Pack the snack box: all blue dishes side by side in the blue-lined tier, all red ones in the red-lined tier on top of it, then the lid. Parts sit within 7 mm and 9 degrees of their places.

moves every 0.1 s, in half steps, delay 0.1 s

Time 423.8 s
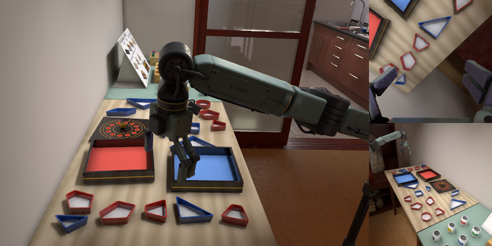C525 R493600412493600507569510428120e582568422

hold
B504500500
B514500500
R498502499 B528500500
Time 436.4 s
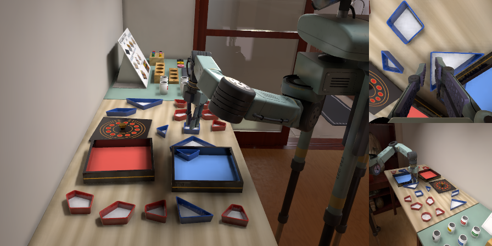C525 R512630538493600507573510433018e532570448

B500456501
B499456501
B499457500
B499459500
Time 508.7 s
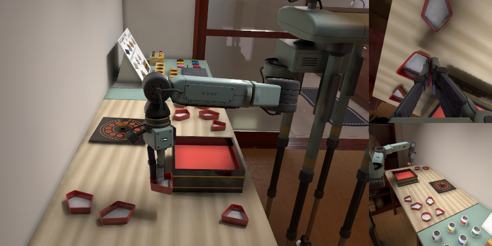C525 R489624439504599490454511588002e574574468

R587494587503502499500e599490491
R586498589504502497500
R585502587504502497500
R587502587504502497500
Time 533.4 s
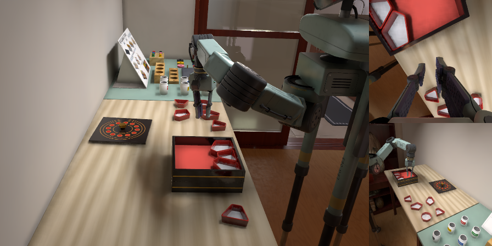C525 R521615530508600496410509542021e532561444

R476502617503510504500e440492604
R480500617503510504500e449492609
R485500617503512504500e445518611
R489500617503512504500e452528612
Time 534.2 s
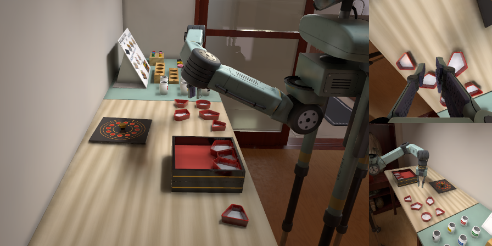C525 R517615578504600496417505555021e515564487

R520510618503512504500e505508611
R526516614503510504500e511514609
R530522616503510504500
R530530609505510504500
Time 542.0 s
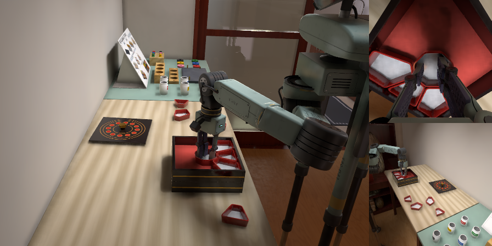C525 R524634482500600501428499569024e576580407

hold
R500498500
R500484500
R500464500
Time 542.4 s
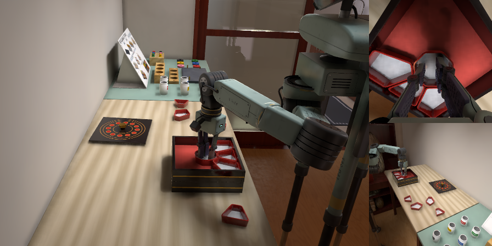C525 R524633482500600501428499569021e576580407

R500438496
R501422485
R499438451498498499500
R500466411497496496497e571482494
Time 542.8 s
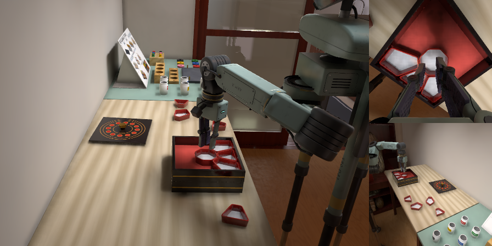C525 R524620479499600501428499569021e578575408

R505488390496494494500e586492492
R513502389495492496500e589488498
R521512390495492496500e590488502
R529520392494492495500e583502502
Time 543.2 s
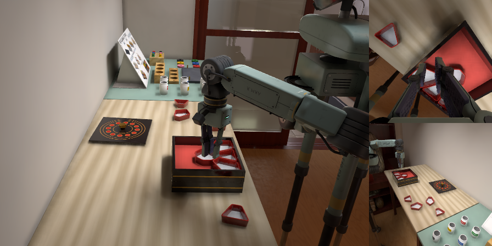C525 R526618456502600499424503565018e595573407

R536536400494492495500e574518502
R537550411494494495500e573500510
R536566428495494496500e561500511
R527572451495494497500e539518503
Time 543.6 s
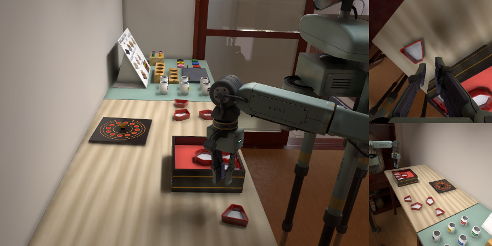C525 R534628434507600496421508561018e615574408

R515564474496496498500
R505546489
R503522499
hold
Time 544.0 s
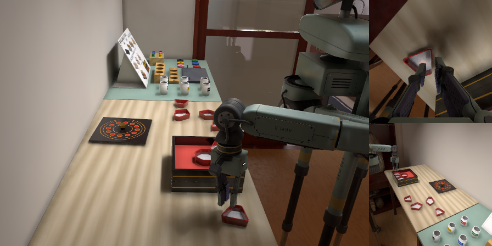C525 R536639430508600494420510559018e618578407

hold
hold
R498508499
R498518499
R500526500
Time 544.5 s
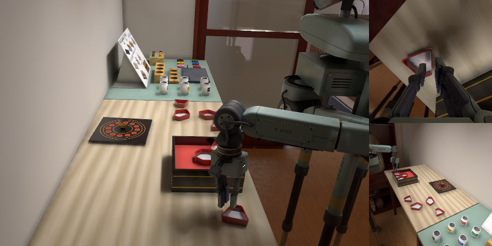C525 R536640430508600494420510559018e618578407

R500528500
R500524500
R500520500
R500510500
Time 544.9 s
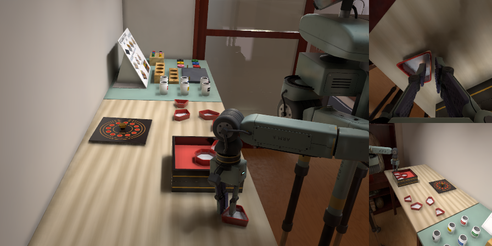C525 R536646430508600494420510559018e617581406

hold
R500500500
R500500500500500500482
hold
hold
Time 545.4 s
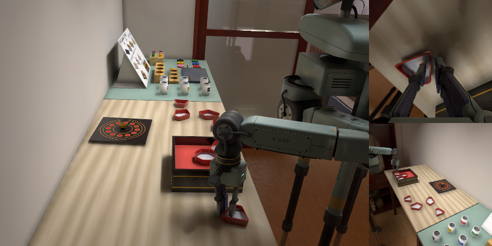C525 R536646430508600494420510559013e617582406

hold
hold
hold
hold
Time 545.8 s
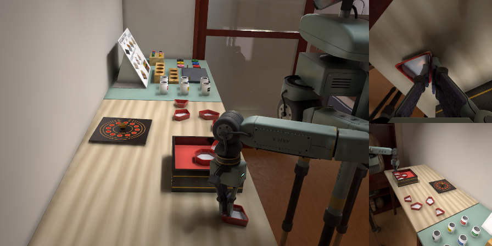C525 R536646430508600494420510559002e617582406

hold
hold
hold
R500482500
R499458502
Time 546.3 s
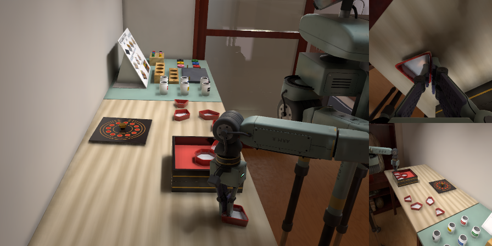C525 R536646430508600494420510559002e617581407

R497428507500498500500
R491406515500494500500
R478408543500486500500
R464424572501480498500
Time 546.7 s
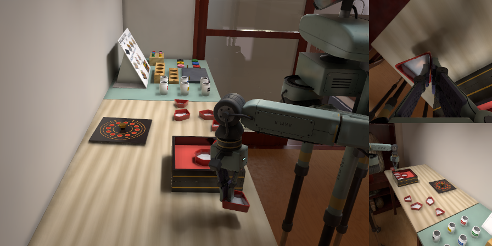C525 R535629433507600494418509556002e615571409

R451448594499478497500
R445470602500478500500e396472504
R447490603502478501500e392498500
R451504594502480501500e400496506
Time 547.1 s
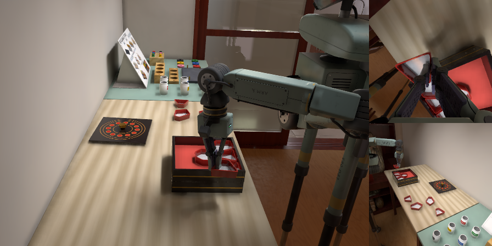C525 R524620453509599495410510542002e593564410

R464516567500488500500
R479524539502494501500
R492516516
R498506504
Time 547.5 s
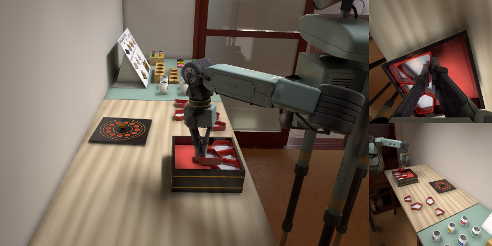C525 R518623466510599496407511535002e583562412

hold
hold
R500504500
R502510501
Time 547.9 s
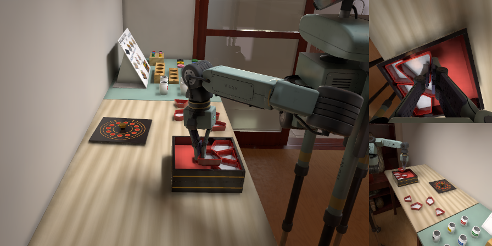C525 R518624466509600496407510535002e583563411

R502522501
R500530500
R499534502
R500532500
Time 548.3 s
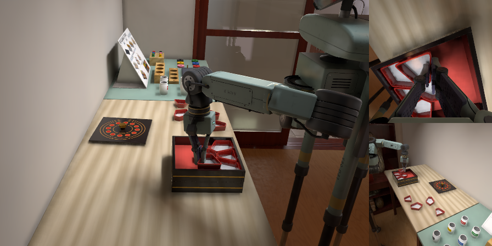C525 R518630466509600496407510535002e582565411

R500526500
R500520500
R500512500
hold
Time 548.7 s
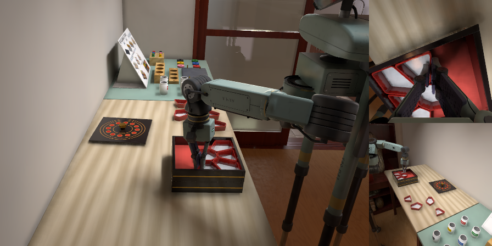C525 R518634466509600496407510535002e581566410

hold
R500500500
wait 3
R500500500500500500512
hold
hold
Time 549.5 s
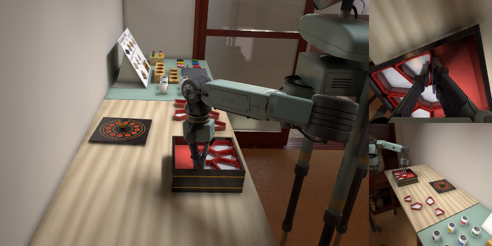C525 R518634466509600496407510535008e581567410

hold
R500492500
R500476500e502496501
R500452500e497510496
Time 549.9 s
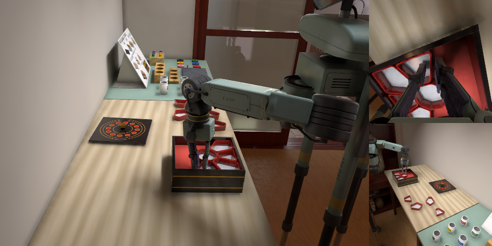C525 R518633466509600496407510535018e581566410

R500422504e496502500
R503414526500504500500e487476514
R508436568498510499500e461460526
R510464604498520499500e434462533
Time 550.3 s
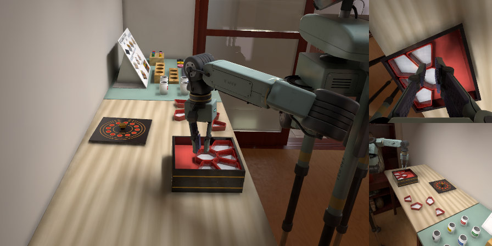C525 R519616473508600496408509538018e578563412

R514486621501534498500e410482537
R515496624501544498500e389510538
R515500622500548500500e384514549
R514500621500550500500
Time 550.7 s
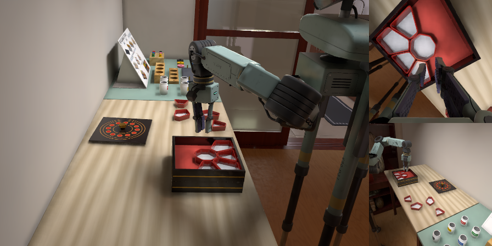C525 R522614499507599493423510563018e556562422

R516500620503552499500
R518500621503552499500e397504586
R518502621503552499500e390524598
R518502621502552501500e403516607
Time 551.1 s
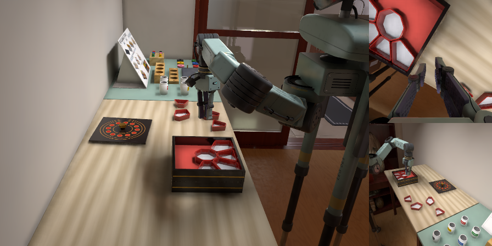C525 R526614525505599491453510588018e533562441

R521500620502552501500e423500616
R522500623502552501500e438494623
R522502623501552498500e448498624
R522506618502552501500e461502625
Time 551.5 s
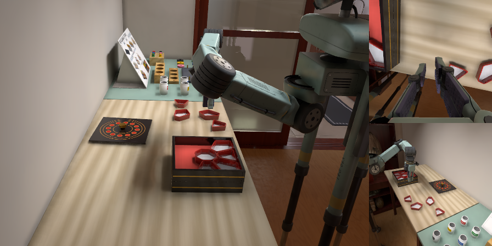C525 R530614548501599490485510598018e522561461

R523508619502552501500e470506625
R525512620502552501500e478510627
R522520617502550501500
R523530615503550499500
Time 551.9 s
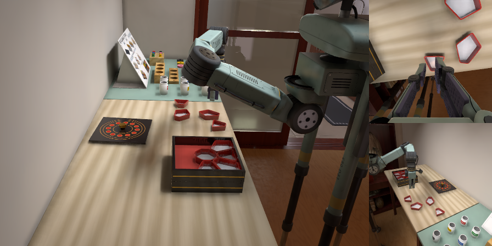C525 R536617577497599490528511595018e515563496

R523540610503548499500
R521554601502544501500
R518574584504534502500
R510580558504522502500
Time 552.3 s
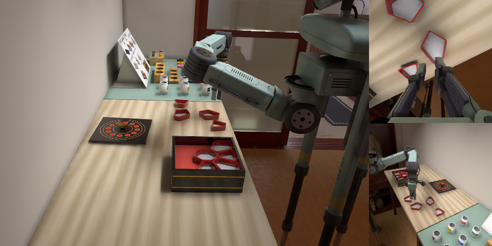C525 R542629598495599491556511582018e516570518

R502566528
R498546508
R498524499503500499500
R498506499
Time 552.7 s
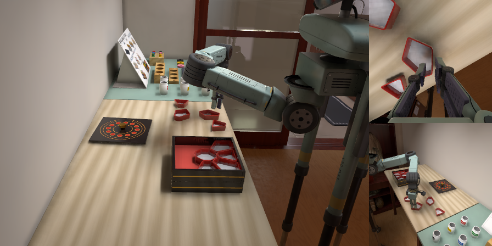C525 R542639602494599492560510579018e515575522

hold
hold
R497508501
R499518502500502500500
R499526502
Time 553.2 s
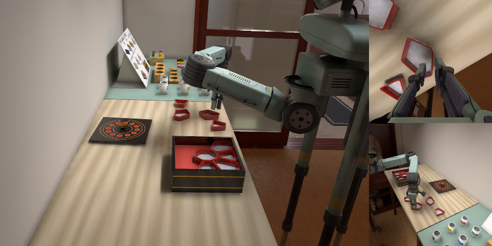C525 R542640602494600493560509579018e515576522

R500528500
R500526500
R500520500
hold
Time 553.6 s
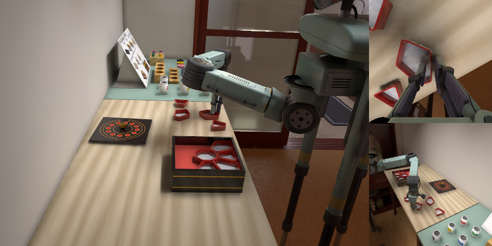C525 R542646602494600492561510579018e514579522

hold
R500500500500500500482
hold
hold
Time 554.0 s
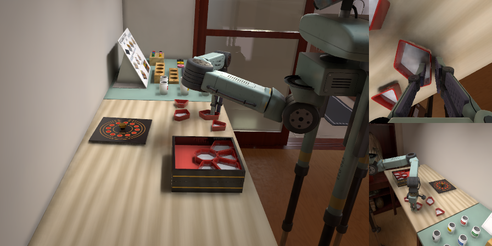C525 R542646602494600493561510579017e514579522

hold
hold
hold
hold
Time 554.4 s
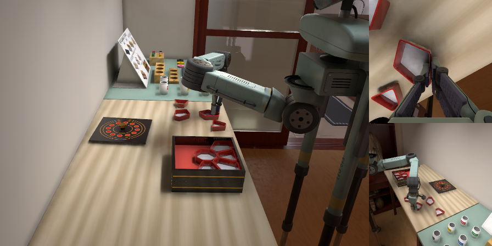C525 R542646602494600492561510579003e514579522

hold
hold
hold
R501482498e500500500
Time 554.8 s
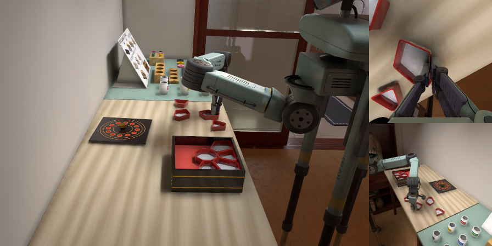C525 R542646602494600493561510579002e514579522

R498460495
R494438480500496500500
R489422457499492502500
R482424430500484500500
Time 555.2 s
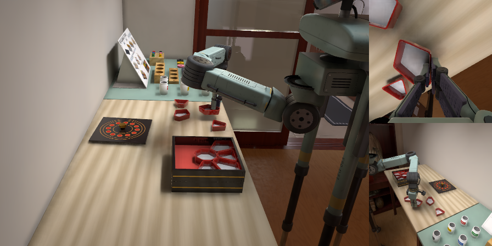C525 R541636599494600493559509580002e514576520

R476440411498476499500
R471456398498472499500
R472468392498472499500
R471476387498470499500e504490383
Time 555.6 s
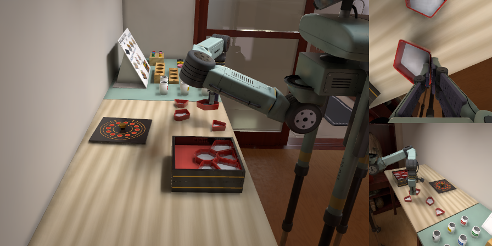C525 R535624577495600492542509590002e513567494

R471484387498470499500e510500385
R471492389498470499500
R470494384498468499500
R470496384498468499500
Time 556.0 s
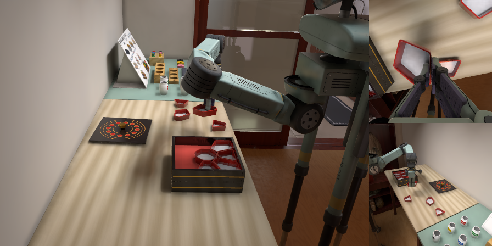C525 R528621553497600492521509597002e517567468

R470498384498468499500
R470500384498470499500
R471502389498470499500e557518398
R468500385498470499500e562526401
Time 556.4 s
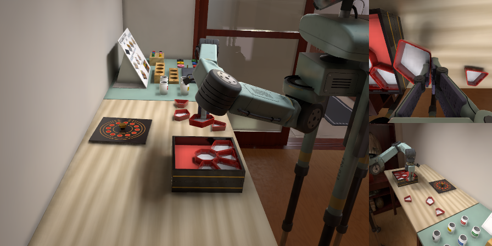C525 R523621531499600491501509600002e525568449

R469500384497470501500
R471500387497470501500e588490417
R471500389498470499500e594480427
R471500389498470499500
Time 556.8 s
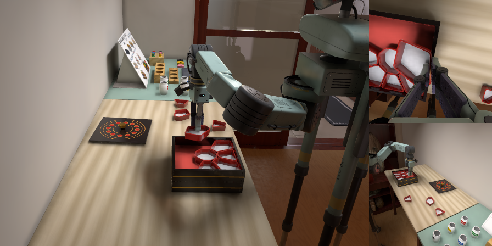C525 R516621507502600491479509597002e541571429

R468500385500470500500
R472502392499478502500
R475504402497484501500e570486469
R481510427e552478483
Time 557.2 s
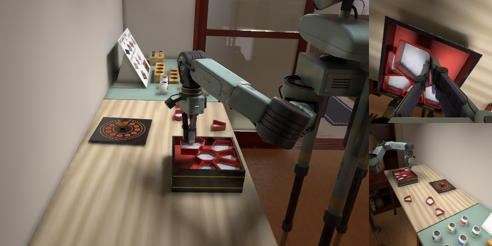C525 R509622480504600492460509591002e562571415

R488512455
R493512477
R496504494500498500500
hold
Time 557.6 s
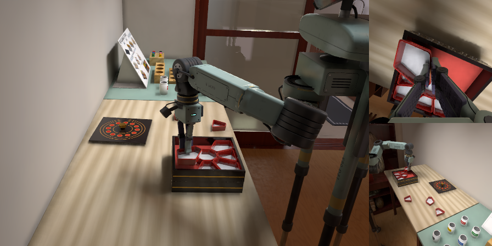C525 R507624474504600491459510591002e566571413

R502500501500500500500
hold
R499504502500502500500
R500510504
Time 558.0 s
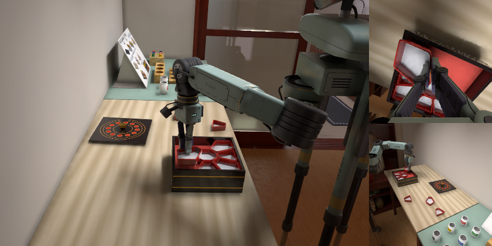C525 R507624474504600491459509591002e566571413

R501520503
R500528500
R500532500
R500532500
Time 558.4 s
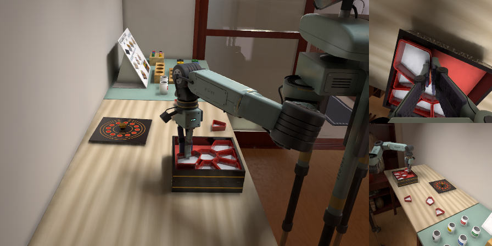C525 R507629475504600491459509591002e565573413

R500526500
R502522501
hold
R500502500
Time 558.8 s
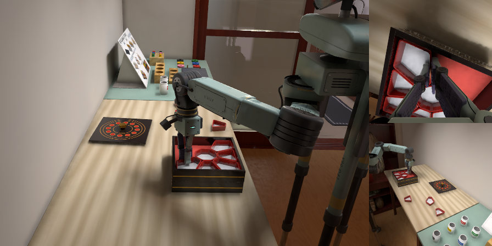C525 R507634475504600491459509591002e565576412

hold
hold
R500502500500500500512
hold
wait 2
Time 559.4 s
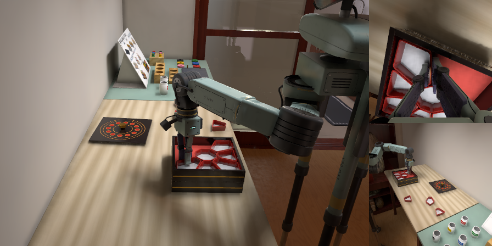C525 R507634475504600491459510591009e565576412

hold
hold
R500490500
R500472500
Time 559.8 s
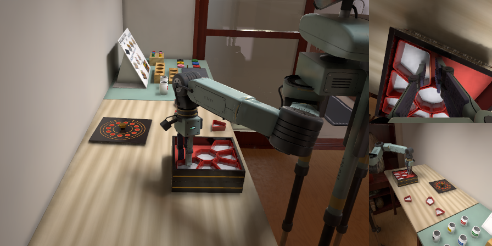C525 R507634475504600491459510591018e565575412

R500446500
R501418503
R510418527500504500500
R526446567500508500500
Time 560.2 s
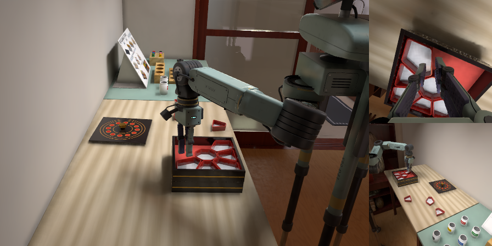C525 R508621475503600491459509591018e565568414

R536474597500516500500
R540492607500524500500
R541498610501530498500e431484547
R542500613501532498500e425484555
